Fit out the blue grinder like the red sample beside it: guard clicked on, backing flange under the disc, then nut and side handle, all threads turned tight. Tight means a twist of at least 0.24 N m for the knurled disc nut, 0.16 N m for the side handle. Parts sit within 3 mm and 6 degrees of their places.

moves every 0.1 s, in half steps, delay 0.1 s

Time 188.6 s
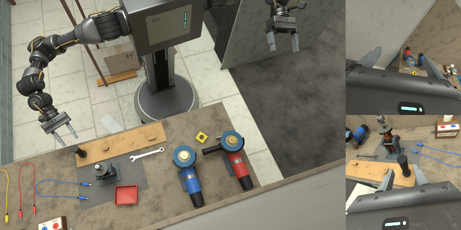C565 R385739327553550432421500439051e340712436 L609671397511537408408469476110e642662503

R515532479
R521538471
R523536466
R526530467e506506465
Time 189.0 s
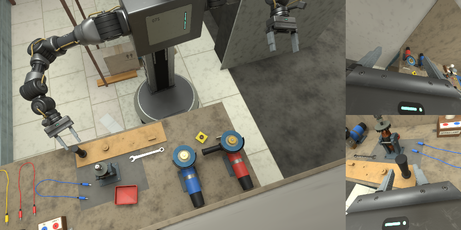C565 R387744323553550432421500439051e341712432 L609671397511537408408469476110e642662503

R521524473e506506469
R517518478e505504476
R509512487
R505506494
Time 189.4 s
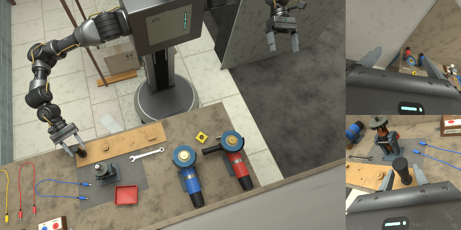C565 R392749317553550432421500439051e342714426 L609671397511537408408469476110e642662503

hold
hold
R500502500500500500460
R500502500
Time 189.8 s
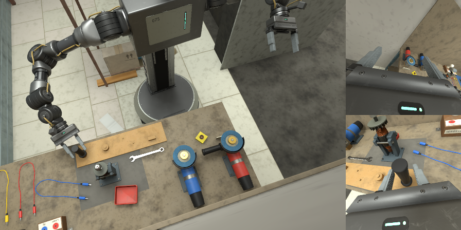C565 R392749316553550432421500439051e342714425 L609671397511537408408469476110e642662503

hold
hold
hold
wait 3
R500484500
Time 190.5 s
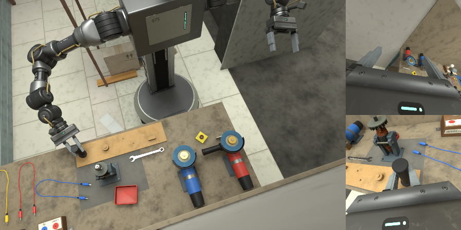C565 R392750316553550432421500439027e342714425 L609671397511537408408469476110e642662503

R502466501
R516462506507504496500
R536468515514510490500e498492492
R569474528528520481500e501496483
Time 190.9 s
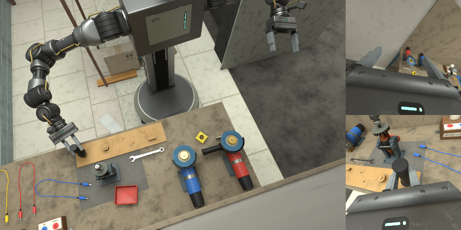C565 R393744317553551432420502440027e341711425 L609671397511537408408469476110e642662503

R597478538540528472500
R616480539547534468500
R623486535551538466500e493392412
R628488523552540464500e508344379
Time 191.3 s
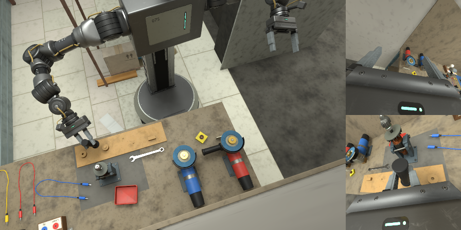C565 R411739323550558436414529458027e341707419 L609671397511537408408469476110e642662503

R634496511553538461500
R636502496553538461500e569370344
R634508482554538463500e590412353
R633518469554538463500e602450366
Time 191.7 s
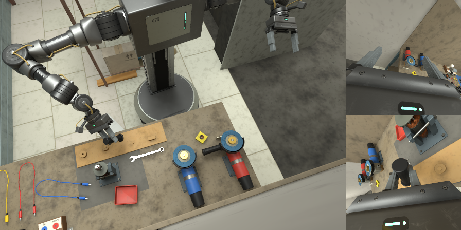C565 R437738326550567445419558498027e347678392 L609671397511537408408469476110e642662503

R627528458553540461500
R615542445551540462500
R604552434550538465500
R593562427549536467500
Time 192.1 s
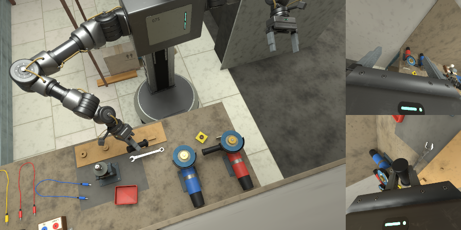C565 R463743318555572457441569541027e369671367 L609671397511537408408469476110e642662503

R582564426545534468500
R567556437536528475500
R551542452526522482500
R538524474514514490500e541516482
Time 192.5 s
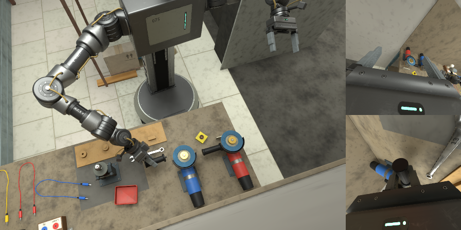C565 R481756305561572467467561572027e388679354 L609671397511537408408469476110e642662503

R529512493e530502487
R515504502499502498500
R504500501
hold
